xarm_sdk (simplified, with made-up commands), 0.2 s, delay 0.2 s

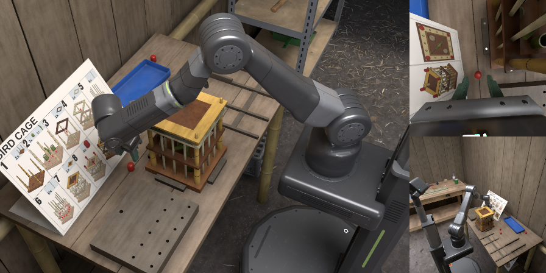R 598 262 39, 0 -21 -98, -100 1 0, 42. Base. Camera 10 929 1081, 30 -60 -75, -89 -45 0
arm.set_servo_cartesian([598.3, 262.2, 39.3, -179.8, -11.9, -90.4])
arm.set_gripper_position(325)
base.move(0.0, 0.0, 0.0)

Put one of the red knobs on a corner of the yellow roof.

arm.set_servo_cartesian([598.5, 262.1, 31.0, -179.8, -11.9, -90.4])
base.move(0.0, -0.1, 0.0)
